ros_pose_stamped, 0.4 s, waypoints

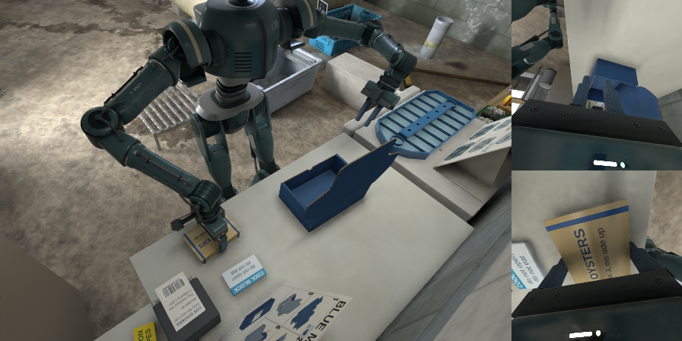R 426 -389 20, 0 0 -100, -100 -9 0, 102. L 437 226 180, 1 -49 -87, 100 1 1, 26. Base. Camera 803 -549 802, -49 41 -77, 60 80 4
right_pose: {position: {x: 0.4260, y: -0.3889, z: 0.0198}, orientation: {x: 0.737, y: -0.676, z: 0.000, w: 0.001}}
right_gripper: {position: 0.1019}
left_pose: {position: {x: 0.4368, y: 0.2257, z: 0.1800}, orientation: {x: 0.682, y: 0.686, z: -0.177, w: 0.183}}
left_gripper: {position: 0.0261}
base: {forward: 0.0000, left: 0.0000, turn_left: 0.000}

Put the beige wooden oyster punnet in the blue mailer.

right_pose: {position: {x: 0.4257, y: -0.3890, z: 0.0450}, orientation: {x: 0.738, y: -0.675, z: 0.000, w: 0.001}}
right_gripper: {position: 0.0989}
left_pose: {position: {x: 0.4368, y: 0.2258, z: 0.1797}, orientation: {x: 0.682, y: 0.686, z: -0.177, w: 0.182}}
